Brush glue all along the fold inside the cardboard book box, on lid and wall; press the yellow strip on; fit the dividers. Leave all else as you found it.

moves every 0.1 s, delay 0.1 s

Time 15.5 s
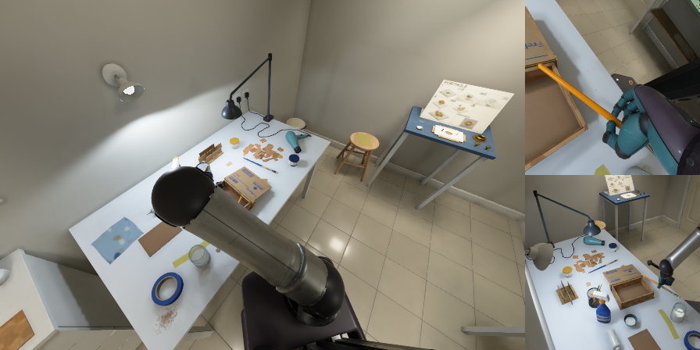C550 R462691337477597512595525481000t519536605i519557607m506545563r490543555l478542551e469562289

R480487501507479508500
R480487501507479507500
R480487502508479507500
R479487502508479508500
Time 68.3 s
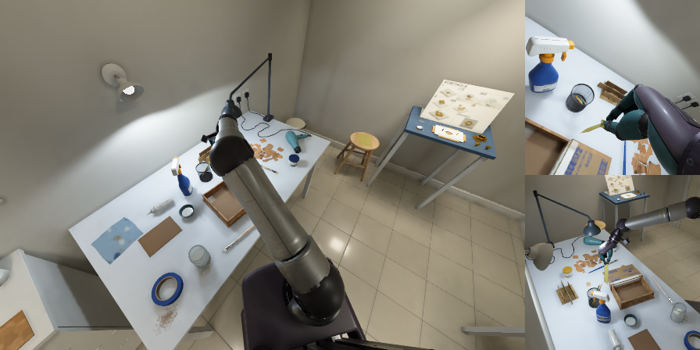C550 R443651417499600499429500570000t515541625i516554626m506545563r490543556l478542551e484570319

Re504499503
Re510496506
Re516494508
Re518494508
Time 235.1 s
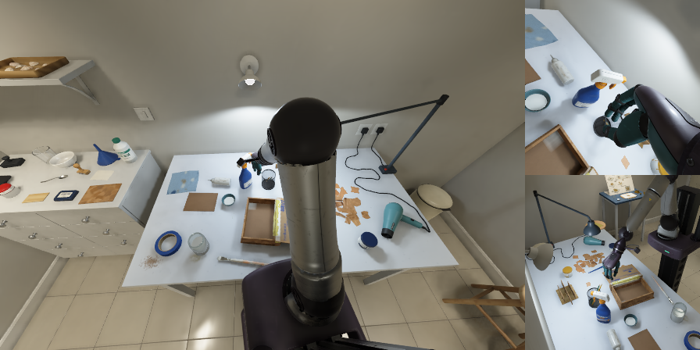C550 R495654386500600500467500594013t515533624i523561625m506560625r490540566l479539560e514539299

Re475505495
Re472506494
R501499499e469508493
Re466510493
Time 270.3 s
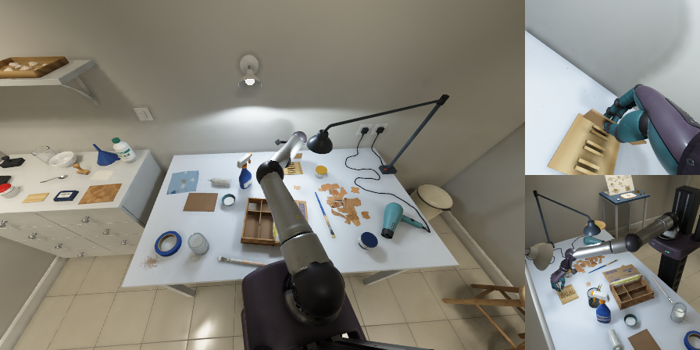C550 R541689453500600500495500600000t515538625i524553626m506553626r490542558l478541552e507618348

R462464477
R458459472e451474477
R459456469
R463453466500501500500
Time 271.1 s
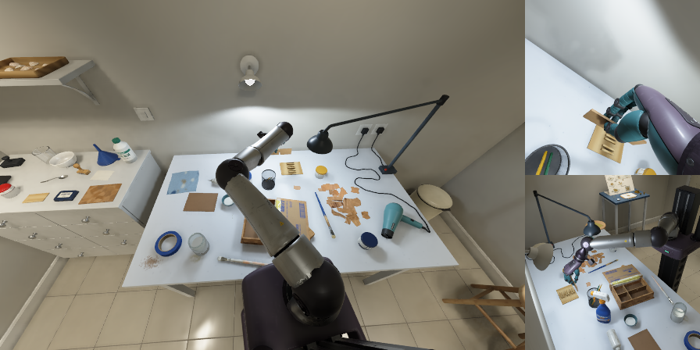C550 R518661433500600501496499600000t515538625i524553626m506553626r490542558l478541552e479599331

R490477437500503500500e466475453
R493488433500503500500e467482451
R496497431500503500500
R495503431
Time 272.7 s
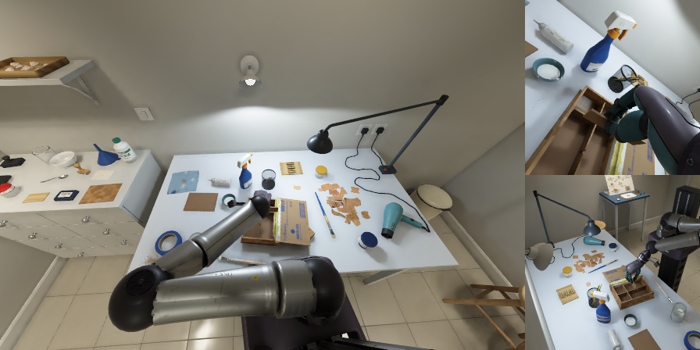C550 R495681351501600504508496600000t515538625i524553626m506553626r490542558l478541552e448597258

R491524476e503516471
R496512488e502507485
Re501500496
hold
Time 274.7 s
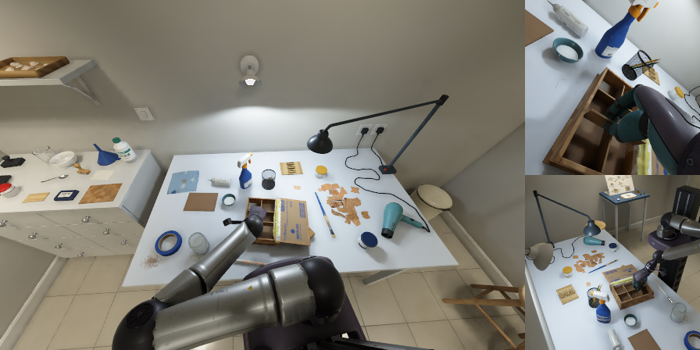C550 R492697343501600504510496599000t515538625i524553626m506553626r490542558l478541552e448610246

R501515500e499517498
R501514500e499514500
R501512500m500496498e500512499
R501508500e500509498
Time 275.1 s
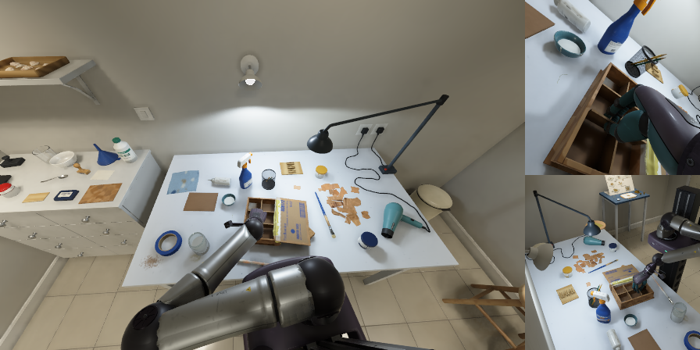C550 R492702343501600504509496599000t515538625i524553626m506553626r490542558l478541552e447618245

Re500504498
Re500500500
hold
hold
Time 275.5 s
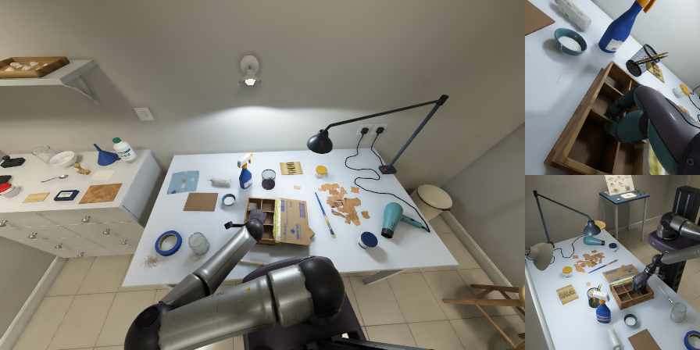C550 R492703343501600504510496599000t515539625i524553626m507554626r490542558l478541552e447620245

hold
Rt501505499i499497499m500498499
Rt499500500i500499500m500499500
Rt500498500i500502500m500502500
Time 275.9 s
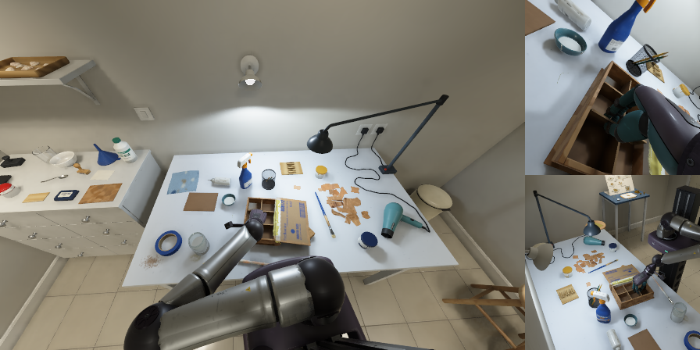C550 R492703343501600504510496599001t515538625i524553626m507554626r490542558l478541552e447619245

Rt500496500i500504500m500504500
Rt500494500i501512501m500508500r500500502l500500502
Rt500495500i500508500m500506500r500498503l500499504
Rt500498499i500504499r500499506
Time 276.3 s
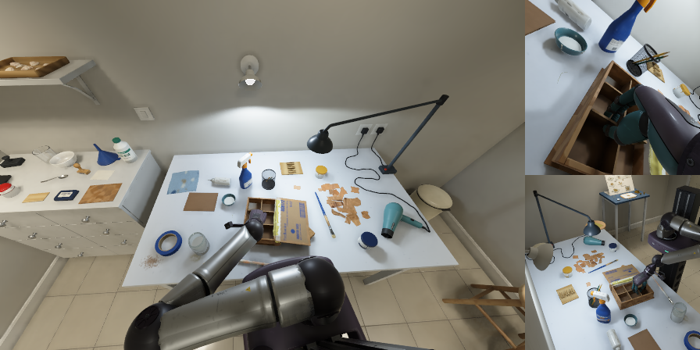C550 R492703343501600504509496599012t514533625i524561627m507559626r490542559l478541553e447619245

Ri499499499r500499505l500500503
Rt501501500r500500504l500500502
Ri500499500
R501492499r500500502l500500501
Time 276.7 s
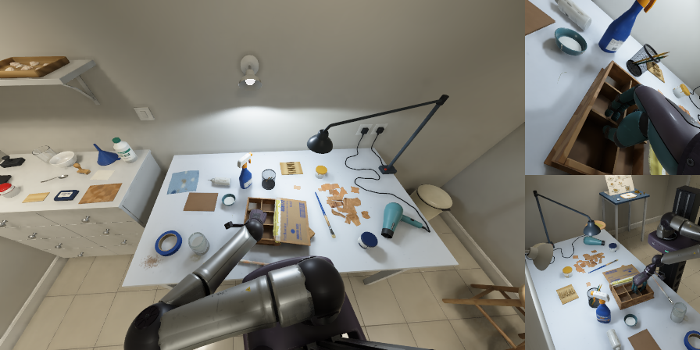C550 R492703343501600504509496599014t515532625i524561626m507561626r490540565l478540558e447619245

R500478499l501500501
R495463500t500489500i500511500m500511500
R486453500t500482500i500518500m500518500e509433496
R476448500l500499501e519415494
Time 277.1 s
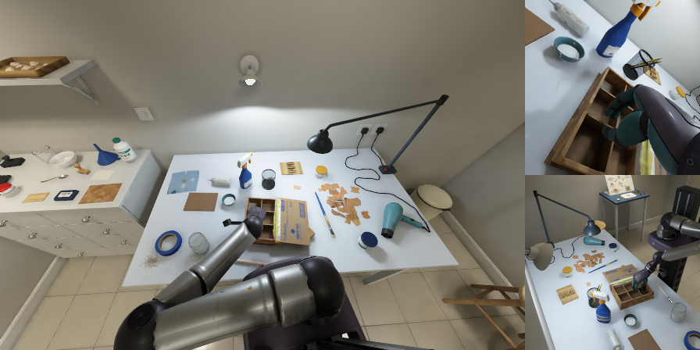C550 R490695343501600504509496599024t515528625i524566626m507567626r490540566l479540558e448612245

R468446499e532401495
R466449500e540402499
R469454501501499500500e539425496
R474462502t500499500e527460487
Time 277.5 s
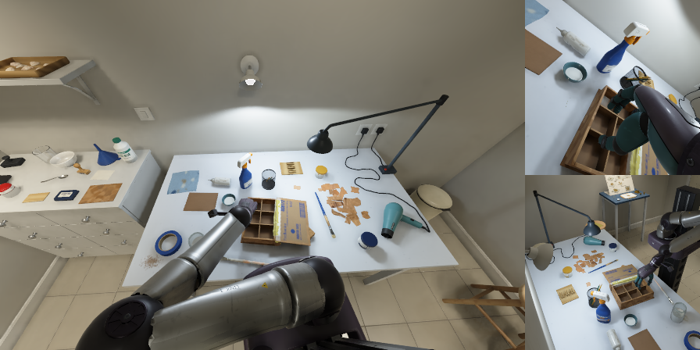C550 R480677343501600504510496599049t515515625i524579626m507579626r490540566l478539559e456580244

R484475501
hold
hold
R501500500
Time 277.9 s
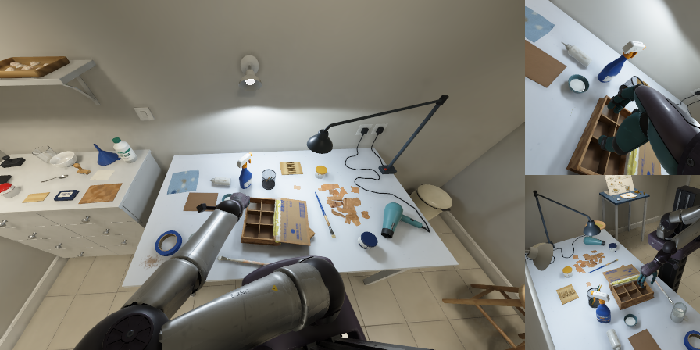C549 R474669343501600505509495599050t515514625i524579626m507579626r490540566l478539559e463570240

hold
hold
hold
hold
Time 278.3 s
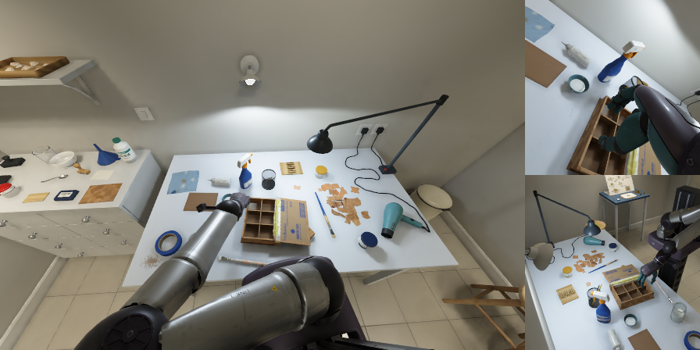C550 R474669343501600505509495599050t515514625i524579626m507579626r490540566l478539559e463571240

hold
hold
hold
hold
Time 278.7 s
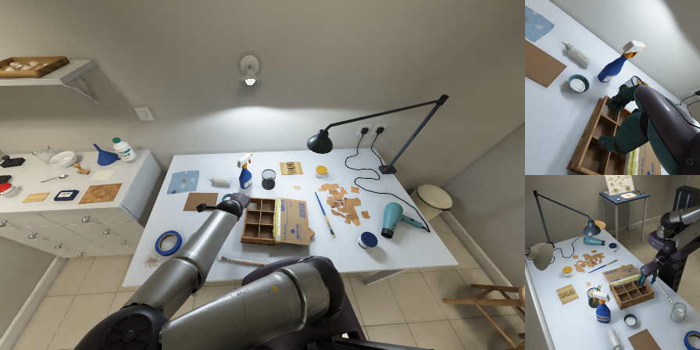C550 R474669343501600505509495599050t515514625i524579626m507579626r490540566l478539559e463571240

hold
hold
hold
hold
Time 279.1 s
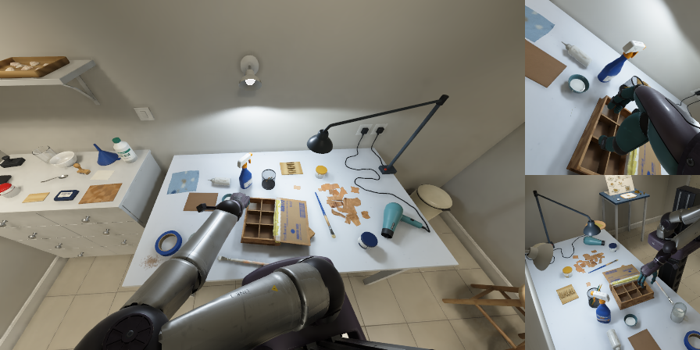C550 R474669343501600505509495599050t515514625i524579626m507579626r490540566l478539559e463571240

hold
hold
hold
hold
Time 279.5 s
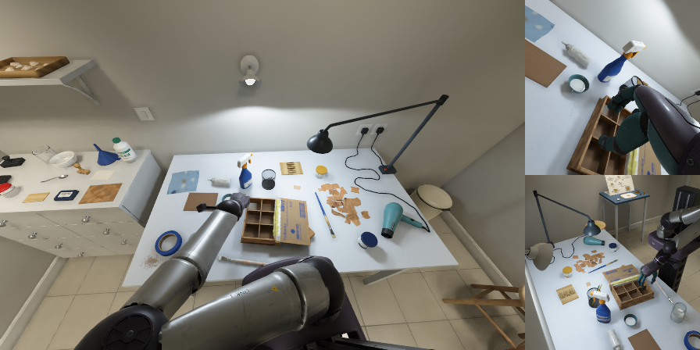C550 R474669343501600505509495599050t515514625i524579626m507579626r490540566l478539559e463571240

done
